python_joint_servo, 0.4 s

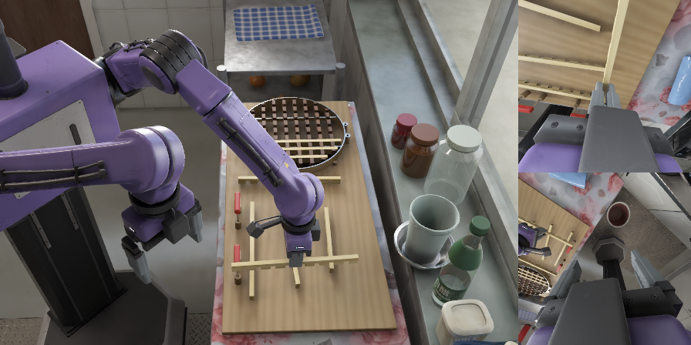R joints 132 5 62 60 98 116 -172, 539 -18 391, 0 0 -100, 0 -100 0, 94. L joints 129 -10 -12 83 36 -57 49, 579 254 120, 1 0 -100, 73 -68 1, 9. Torso joints 767. Base. Camera 971 -264 1074, -48 50 -73, 73 68 -1
right.servo_j([2.306, 0.082, 1.082, 1.041, 1.716, 2.025, -3.010])
right.gripper.move(0.094)
left.servo_j([2.255, -0.175, -0.202, 1.441, 0.623, -0.995, 0.856])
left.gripper.move(0.009)
torso.move(0.767)
base.move(0.000, 0.000, 0.000)

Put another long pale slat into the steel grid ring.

right.servo_j([2.307, 0.085, 1.083, 1.047, 1.716, 2.021, -3.006])
left.servo_j([2.420, -0.045, -0.285, 1.760, 0.549, -0.825, 0.586])
left.gripper.move(0.000)
